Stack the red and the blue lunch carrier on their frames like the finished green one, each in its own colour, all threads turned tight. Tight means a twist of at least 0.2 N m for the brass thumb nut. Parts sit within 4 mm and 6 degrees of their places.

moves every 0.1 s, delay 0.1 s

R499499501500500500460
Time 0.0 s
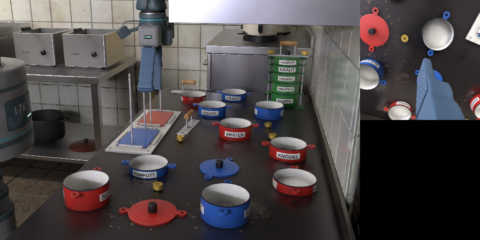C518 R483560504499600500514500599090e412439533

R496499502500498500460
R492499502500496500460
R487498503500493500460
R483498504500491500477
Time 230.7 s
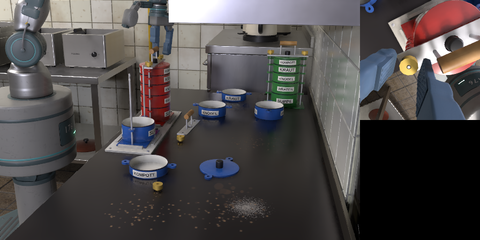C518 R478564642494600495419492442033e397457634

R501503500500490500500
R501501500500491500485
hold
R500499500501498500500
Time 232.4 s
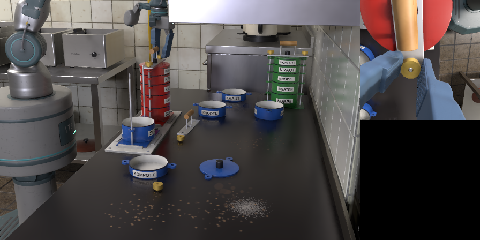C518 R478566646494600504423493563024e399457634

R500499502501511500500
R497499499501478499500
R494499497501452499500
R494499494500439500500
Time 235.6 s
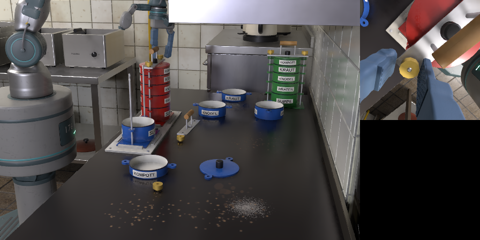C518 R477566643493600497409493459033e398457634

R501499498499485500500
hold
hold
hold
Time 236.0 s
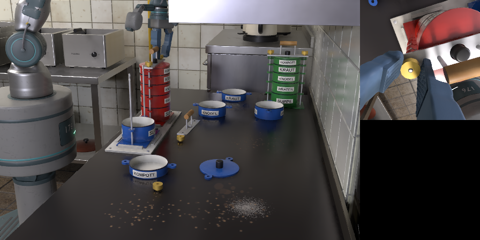C518 R479566642494600494428492431024e399457634

R499499500500504500500
R497499502500525500490
R496499504500547500500
R496499506500560500500
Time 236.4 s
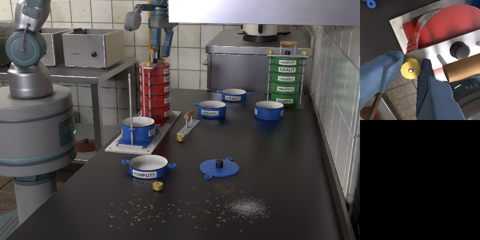C518 R478566642494600495419492441024e399457634

R498498506501562500500
R499498507501562500500
R501498507500562500500
R503498506500563500500
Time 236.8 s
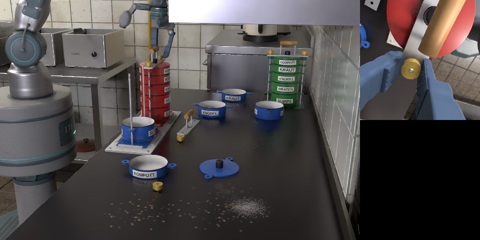C518 R478566645492600501403492523023e399457634

R504498505500559499510
R502498504500538499500
R500498502501511499500
R496499499501477500500
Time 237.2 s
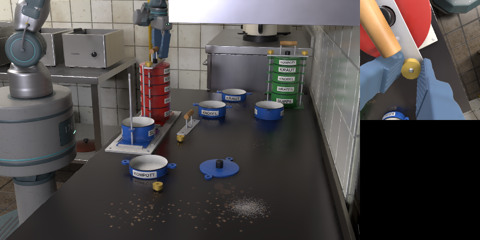C518 R479566647496600505446494584029e398457634

R494499495500452500500
R494499493500439500500
R495499492500437500500
R498499492500437500500
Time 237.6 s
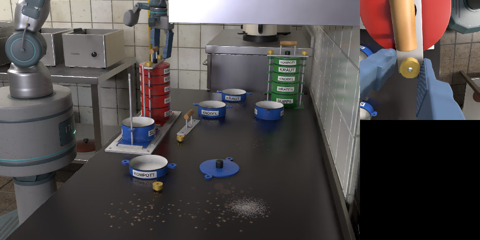C518 R477566646493600503411493545033e398457634

R499499492500438500500
R502499492500438500500
R503499493500442500485
R503499496499462500500
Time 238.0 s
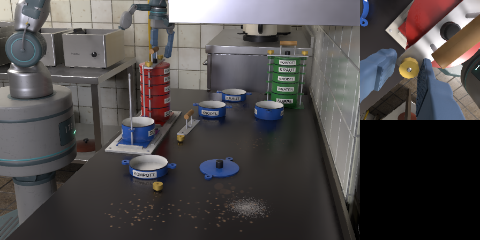C518 R477566643493600497409492459033e399457634

hold
R500499500500498499500
R499498500
hold
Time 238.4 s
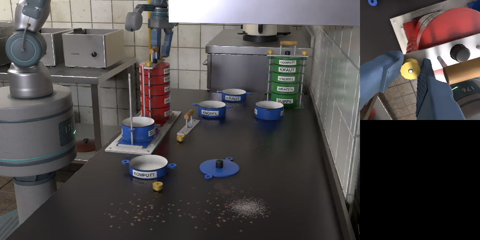C518 R478566642494600495428492431024e399457634

R498498500500504500500
R497498502500525500490
R496498504500547500500
R497498506500560500500
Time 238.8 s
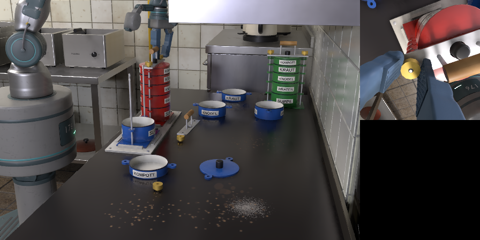C518 R478566642494600495419492441023e399457634

R498498506500562500500
R500498507501562500500
R501498507501562500500
R503498506501563500500
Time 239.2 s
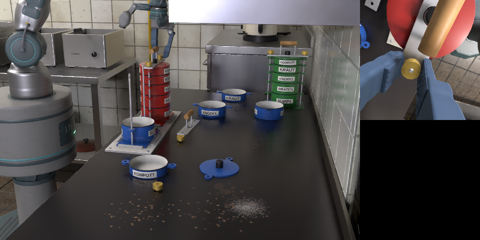C518 R478566645493600501403493523023e399457634

R504498505500559500510
R502498504500538500500
R500498503
hold
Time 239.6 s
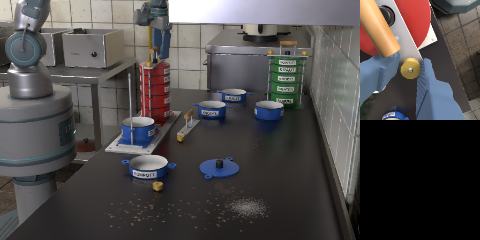C518 R479566647495600505446493584033e399457634

hold
hold
hold
hold
R496499497500476500500
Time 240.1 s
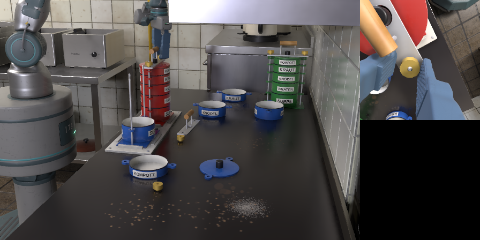C518 R479566648495600505447493585033e398457634

R494499495500451500500
R494499493500438500500
R495499492500438500500
R497500491500438500500
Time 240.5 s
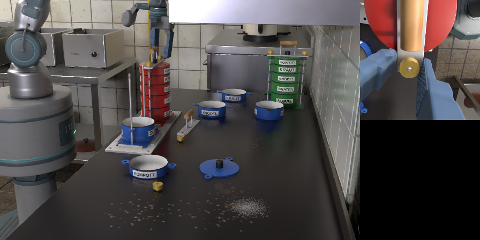C518 R477566646493600502406493535033e398457634

R499500492500438500500
R502499492500437500500
R503499494500441500467
R503499496500462500500
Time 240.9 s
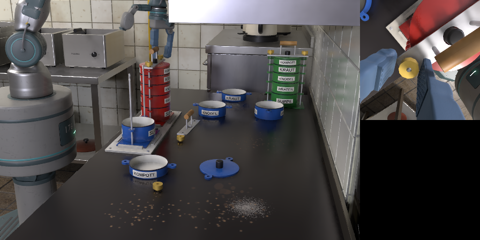C518 R478566642493600496414492449033e399457634

hold
hold
R499498499500504499500
R497498501500523499500
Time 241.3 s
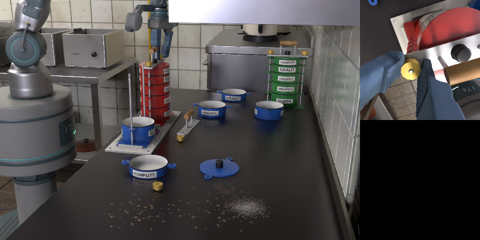C518 R478566642494600495428492431023e399457634

R496498503500545500500
R496498505500557500500
R497498506500558500500
R499498506500558501500
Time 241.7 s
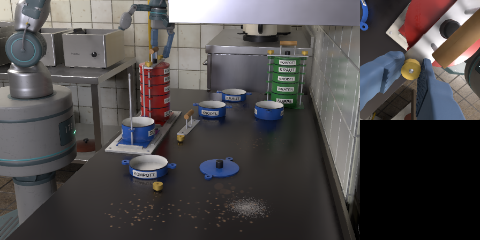C518 R477566644493600498401493486023e399457634

R501498506500558501500
R502498506500558500500
R503498505501555500500
R502498503501535500500
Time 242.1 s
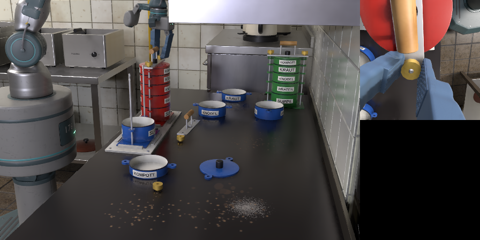C518 R478566646494600503423493563023e399457634

R500498501501514500500
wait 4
R499497500
hold
hold
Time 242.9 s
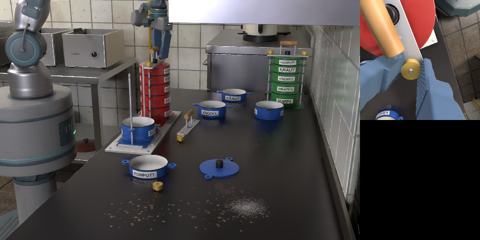C518 R479566647495600505438493578023e398457634

R498497500500500500510
R497497501500496500500
R496497499500477500500
R494497496500456500500
R495499493500444501500
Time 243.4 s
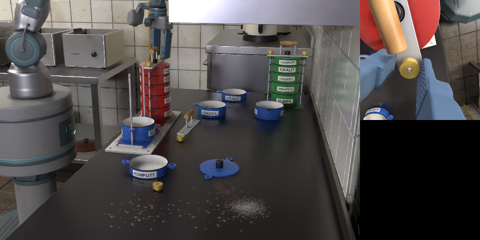C518 R478566647495600504423494563033e398457634

R496499492500442501500
R499499492500442500500
R500499492500442500500
R502499493500442500500
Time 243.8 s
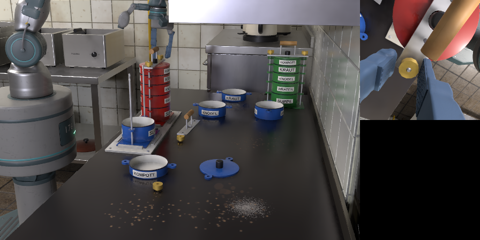C518 R477566644493600499401493487033e398457634

R503499494500446500467
R502499496500465500500
R501499499499486499500
hold
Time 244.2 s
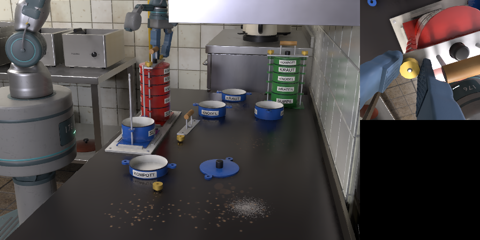C518 R478566642494600495428492431024e399457634

R499498499500505499500
R498498501500525500500
R497498504500548500500
R497498505500561500500
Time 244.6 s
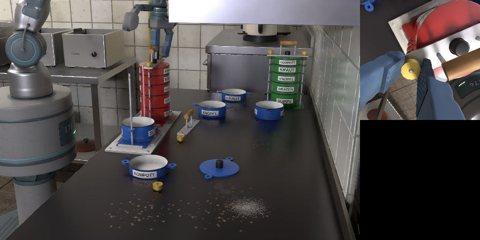C518 R478566642494600496415492448023e399457634

R498498506500563500500
R500498507500563500500
R501498507501564500500
R503498506501563500500
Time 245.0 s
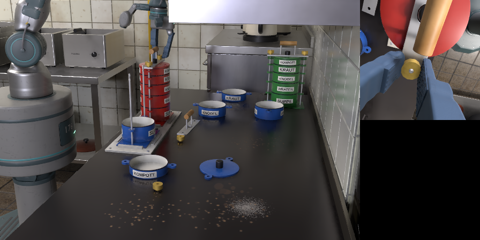C518 R477566645493600501406493534023e399457634

R503498505501559500500
R502498503500538500500
R501498501500516500500
hold
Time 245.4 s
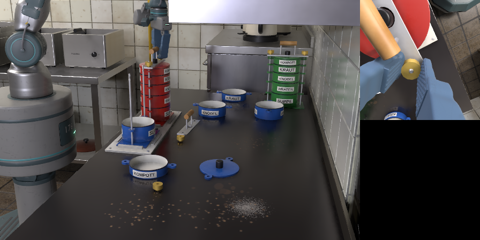C518 R479566647495600505447493584023e398457634

hold
R499498500500500499510
R498498501500496499500
R496498499500475500500
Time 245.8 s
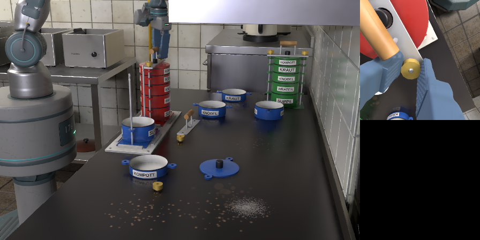C518 R479566647496600505448494585032e398457634

R494499496500452500500
R494499493501440500500
R495499492500438500500
R497499491500438500500
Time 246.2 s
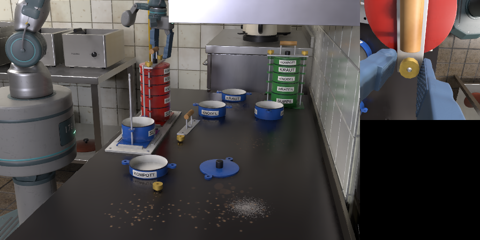C518 R477566645493600503407493535033e398457634

R499499492499437500500
R502499492499437500500
R504499494500442500467
R503499496500463500500
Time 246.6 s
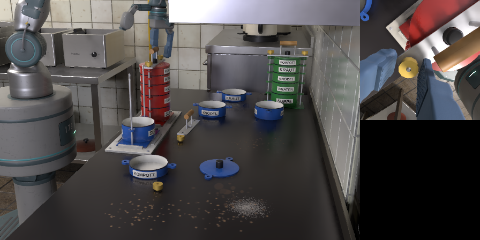C518 R477566642493600496414492449033e398457634

R501498498500485500500
R499498500
hold
hold
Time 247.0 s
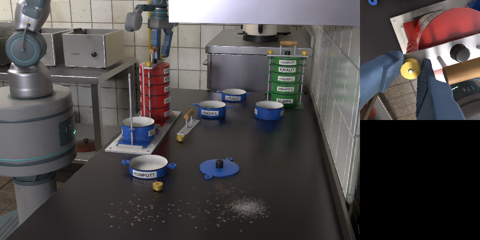C518 R478566642494600495428492431024e399457634

R499498499500504499500
R497498501500523499500
R496498503500545500500
R496498505500556501500
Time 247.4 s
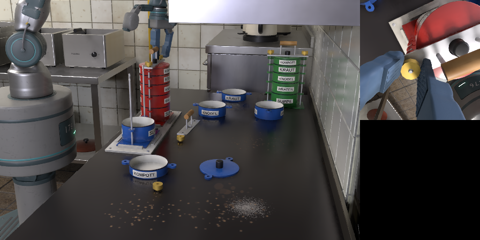C518 R478566642494600496415493448023e398457634

R497498506500558501500
R499498506500559500500
R501498506500559500500
R502498506501559500500
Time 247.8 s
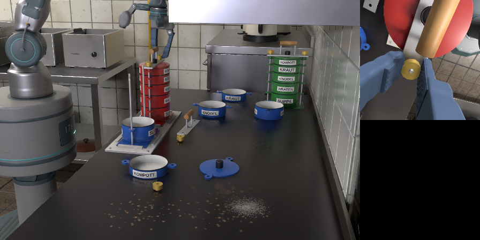C518 R477566645493600501404493527023e399457634

R503498505501555500500
R502498503500536500500
R501498501500515500500
hold
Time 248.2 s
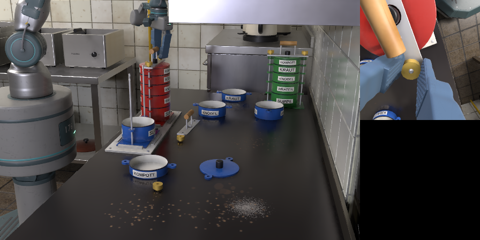C518 R478566647494600505437493577023e399457634

hold
R499498501500500499510
R498498501500496499500
R497498499500477500500
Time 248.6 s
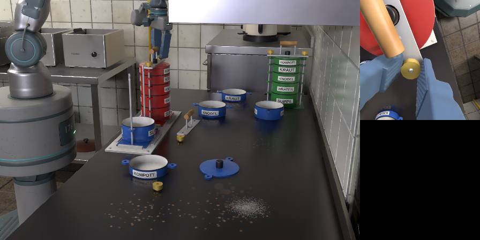C518 R478566647495600505438493578032e398457634

R495499495501456500500
R495499493501444500500
R496499491500442500500
R498499492499442500500
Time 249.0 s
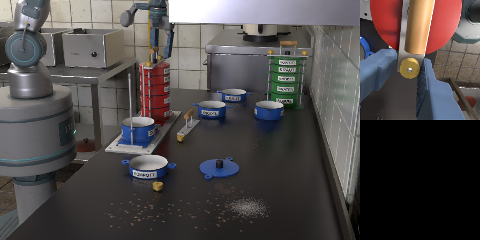C518 R477566645493600502404493527033e398457634

R500499493500442500500
R502499493500442500500
R503499494500446500467
R502499497499465499500
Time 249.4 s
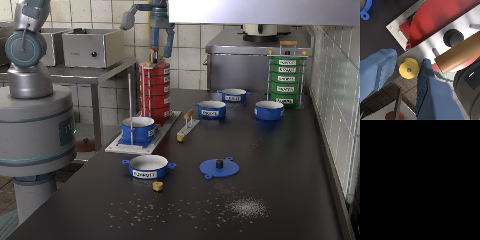C518 R478566642493600496415492448033e399457634

R501498499500486499500
hold
hold
hold
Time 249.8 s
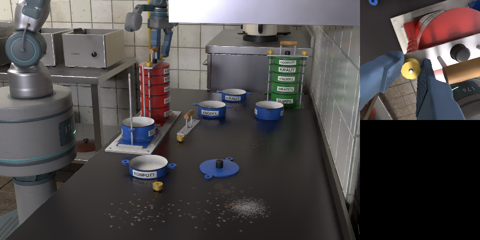C518 R478566642494600495428492431023e399457634

R499498499500505500500
R498498501500525500500
R497498503500548500500
R497498505500561500500
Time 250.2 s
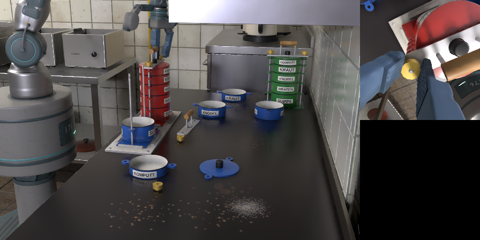C518 R478566642493600496415492448023e399457634

R498498506500563500500
R499498507500564500500
R501499507500564500500
R503499506500564500500
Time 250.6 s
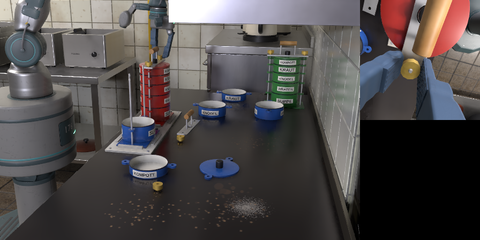C518 R477566645493600501406493533023e399457634

R504499505501560500500
R504499502501539500500
R502499500501516500500
hold
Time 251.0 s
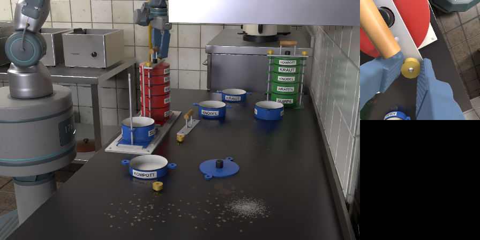C518 R479566647495600505447493585024e398457634

hold
R499499499500500499510
R498499500500496499500
R497499498500476500500
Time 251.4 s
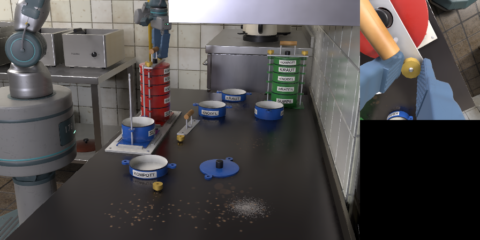C518 R479566647496600506448493585024e398457634

R495499495499454500500
R495499492499441500500
R497499491500443500466
R499499494500463500500
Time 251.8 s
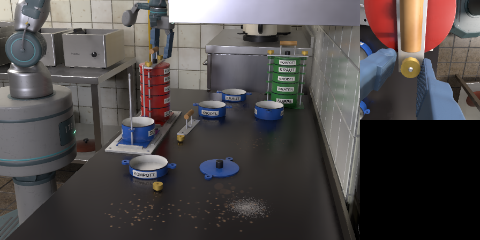C518 R478566646493600503412493548034e398457634

R500499497500485500500
hold
R500499499500503500500
R500499501500518499500
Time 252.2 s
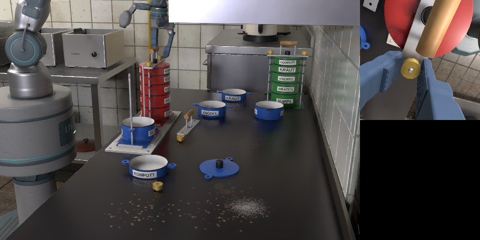C518 R477566645492600501402492516024e399457634

R501499503500531499500
R501499503500526500500
R500499501500512500500
R500499500
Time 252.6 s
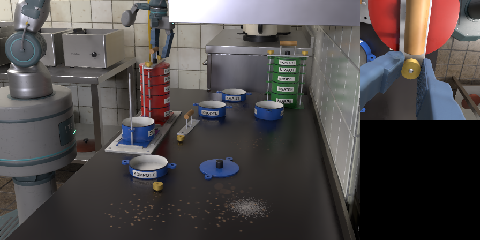C518 R478566645493600503410492543023e399457634

hold
R500499500500503500510
R499499500
R498499501
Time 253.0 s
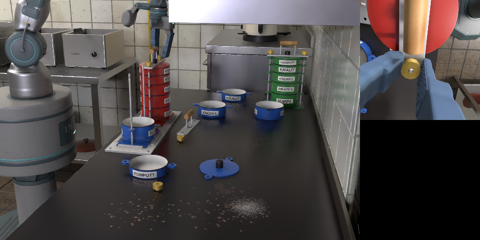C518 R478566645493600503411492544031e399457634

hold
hold
hold
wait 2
R499491500
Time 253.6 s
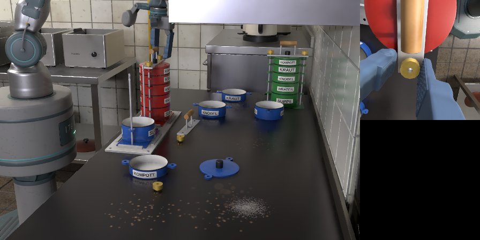C518 R477566646493600503412492546033e399457634

R499483500500500499494
R506478503499500498500
R515481507498500497500
R529491512497500496500
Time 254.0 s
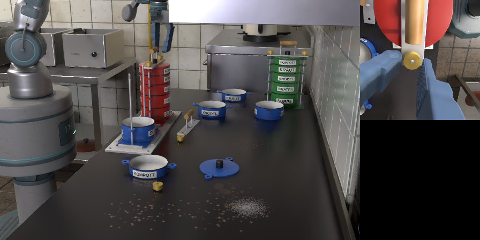C518 R479560647495600502411495546027e396456634

R539502514496500494500
R544517514496501493500
R544527512496501492500
R543535510496501491500
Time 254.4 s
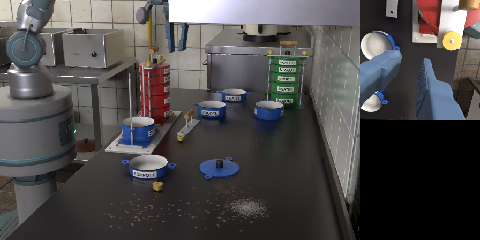C518 R495563652502600496412504547027e406460637

R542537508495500491500
R540538506495500491500
R539539505496500491500
R540539504497500492500
